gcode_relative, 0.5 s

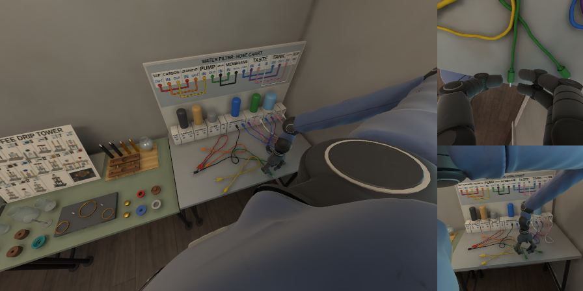R 321 -594 45, -3 1 -100, -10 -99 -1, 26, tips 0 -25 159, 15 23 160, -15 24 160. Base. Head -34 52. Camera 115 -53 903, 51 -35 -79, -57 -82 0

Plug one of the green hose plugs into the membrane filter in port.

G91 G1 X-1.0 Y0.5 Z-12.2 A-0.5 B0.1 C1.6 S26.1
